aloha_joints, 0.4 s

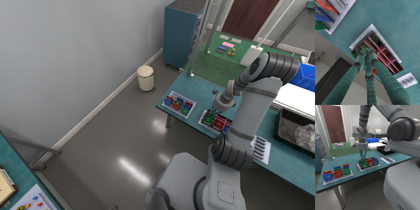R joints -14 3 39 120 -6 24 95, 532 101 841, 0 0 -100, 100 -1 0, 13. Torso joints 764. Base. Camera -2 207 1584, 45 30 -84, 56 -83 0
[-0.249, 0.058, 0.685, 2.089, -0.101, 0.423, 1.655, 0.10, 0.764, 0.000, 0.000, 0.000]

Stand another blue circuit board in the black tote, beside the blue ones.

[-0.248, 0.057, 0.665, 2.090, -0.107, 0.445, 1.650, 0.10, 0.764, 0.000, 0.000, 0.000]
